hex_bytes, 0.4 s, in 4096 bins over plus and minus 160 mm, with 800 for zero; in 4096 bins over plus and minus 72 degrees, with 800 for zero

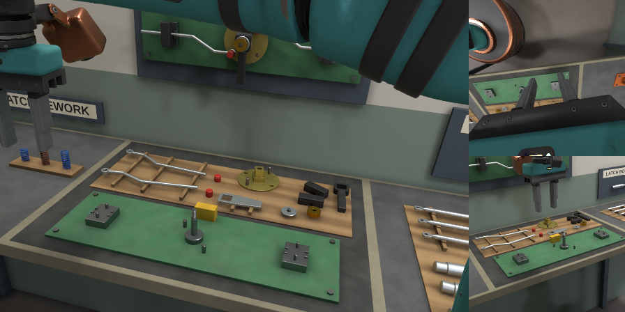R -262 218 456, 0 100 -1, -99 0 16, 42. Camera 480, 2 45 89, 100 -5 0

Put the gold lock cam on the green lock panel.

4C65328F781C85552A9FD
